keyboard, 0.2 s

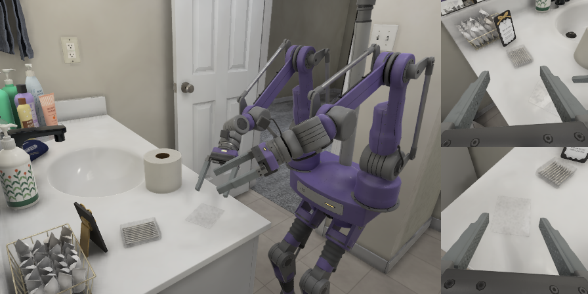R -10 450 753, -31 59 -75, -92 3 40, 80. L 12 341 620, -87 48 -9, -10 1 100, 80. Camera 509, 1 38 92, 100 -3 0

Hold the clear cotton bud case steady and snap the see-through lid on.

R> a9 f12 s23 i3 e2 L> a42 f16 s4 i1 q5 l3
